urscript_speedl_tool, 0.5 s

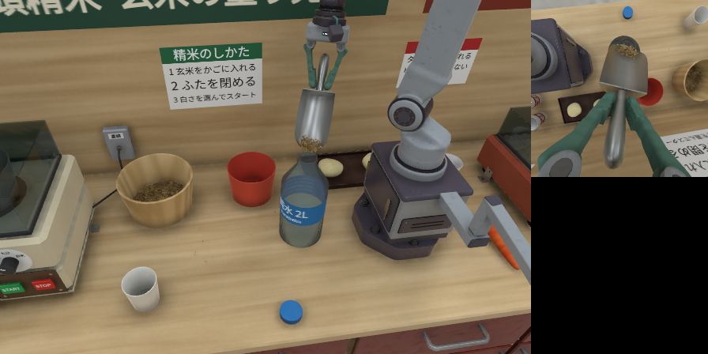R 126 421 782, -7 97 -25, -97 0 24, 15. Camera 800, 0 67 74, 100 -1 0

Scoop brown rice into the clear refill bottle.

speedl(in_tool([0.059, 0.003, -0.004, 0.00, -0.42, 0.00]), a=5)
rq_move(251)
